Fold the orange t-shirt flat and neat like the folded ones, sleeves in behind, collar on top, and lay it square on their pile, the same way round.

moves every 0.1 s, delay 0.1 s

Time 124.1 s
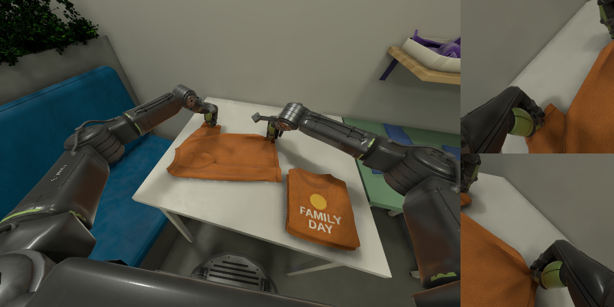C548 R544615376500600506507494600000t515541625i521552626m502548625r487546622l473548609e597564293 L477616399502600504447505415000t514461625i522449626m502452625r488453622l472451609e418568315 E509549

R497499514503497500500 L494499507502497499500
R497499514503497500500 L494499507502497499500
R496499515503497500500 L494499507502497499500
R496499515503497500500 L494499507502497499500
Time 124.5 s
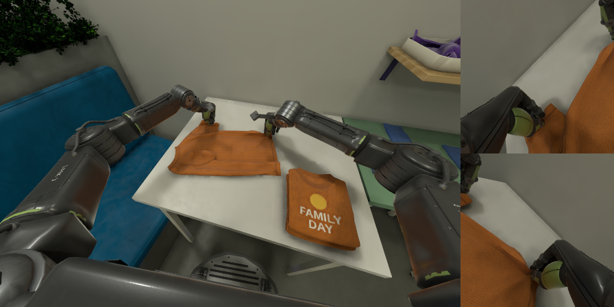C548 R542616382500600510502490600000t515541625i521552626m502548625r487546622l473548609e593565295 L475616402504600507451508413000t514461625i522449626m502452625r488453622l472451609e418568315 E509549

R496499514503497500500 L495498507502497499500
R496498514503497500500 L495498507502497499500
R495498513503497500500 L494499507502497499500
R496499513503498500500 L494499506502497499500
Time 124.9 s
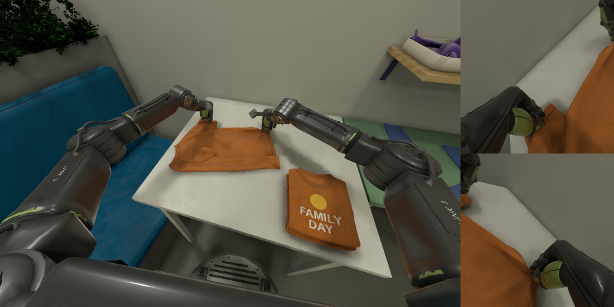C548 R540616389500599513497487599000t515541624i521552626m502548625r487546622l473548609e588566298 L472615406505599510456511411000t514461625i522449626m502452625r488453622l472451609e418568315 E509549

R496499512503498501500 L495498506502497499500
R496499512503497501500 L494499506502497499500
R497499511502497500500 L495499505502498500500
R497499510502498500500 L495499504502498500500
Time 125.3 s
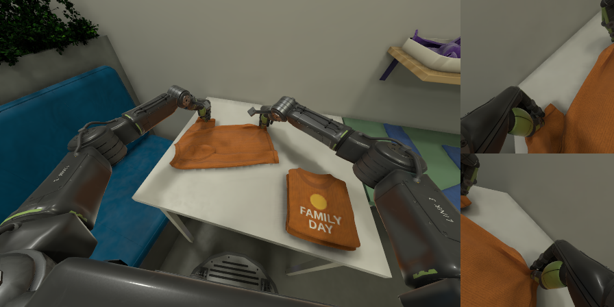C548 R539615395499599517494483598000t515541624i521552626m502548625r487546622l473548609e584566299 L470615409506599513459514410000t514461625i522449626m502452625r488453622l472451609e419569315 E509549

R497498509502498500500 L496498504501498499500
R497499508502498500500 L496499503501498499500
R497499506502499500500 L497498503501498500500
R498499505502499500500 L497498502501498500500
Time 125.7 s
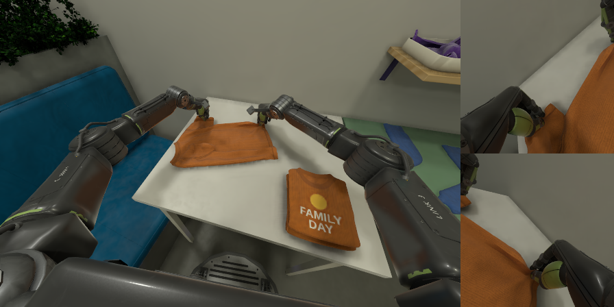C548 R537616401498598519490481598000t514541624i521552626m502548625r487546622l473548609e579566301 L468616412507599515463516409000t514461625i522449626m502452625r488453622l472451609e419569315 E509549

R499499503 L499498501
hold
hold
hold
